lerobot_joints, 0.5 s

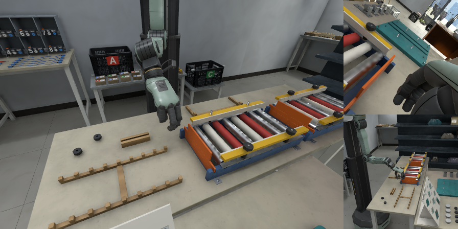R joints 1 -1 102 19 -67 -30, 562 74 124, 3 2 -100, 89 46 4, 41, tips 19 26 148, 31 86 150, 8 86 150, -14 48 80. Torso joints 832. Base. Camera 1017 82 487, -81 0 -59, -1 100 2
{"j1.pos": 0.9, "j2.pos": -0.5, "j3.pos": 101.6, "j4.pos": 19.3, "j5.pos": -67.0, "j6.pos": -30.3, "grip.pos": 36, "thumb_x.pos": 19.1, "thumb_y.pos": 25.8, "thumb_z.pos": 148.2, "index_x.pos": 30.9, "index_y.pos": 85.9, "index_z.pos": 149.8, "middle_x.pos": 8.0, "middle_y.pos": 86.4, "middle_z.pos": 149.8, "ring_x.pos": -13.5, "ring_y.pos": 48.3, "ring_z.pos": 79.7, "t1.pos": 832.5, "forward.pos": 0.0, "left.pos": 0.0, "turn_left.pos": 0.0}

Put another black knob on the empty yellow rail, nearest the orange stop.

{"j1.pos": 23.4, "j2.pos": 3.7, "j3.pos": 93.2, "j4.pos": 32.6, "j5.pos": -74.7, "j6.pos": -58.1, "grip.pos": 36, "thumb_x.pos": 19.2, "thumb_y.pos": 25.3, "thumb_z.pos": 148.1, "index_x.pos": 30.9, "index_y.pos": 86.5, "index_z.pos": 149.7, "middle_x.pos": 8.0, "middle_y.pos": 86.3, "middle_z.pos": 149.8, "ring_x.pos": -13.6, "ring_y.pos": 47.9, "ring_z.pos": 79.7, "t1.pos": 832.4, "forward.pos": 0.0, "left.pos": 0.0, "turn_left.pos": 0.0}
